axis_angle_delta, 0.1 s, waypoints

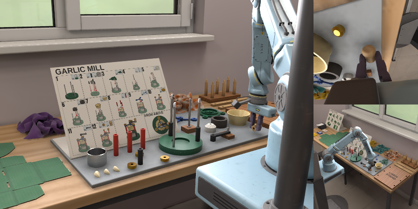R 445 -269 804, 0 7 -100, -100 -5 0, 19. Base. Camera -412 693 1252, 81 -50 -29, -52 -85 1

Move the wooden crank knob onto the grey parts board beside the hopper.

position: 3.0 4.0 -0.4; rotation: 0.17 -0.45 0.88 0.2; gripper: 1.0
base: 0.0 -0.1 0.0
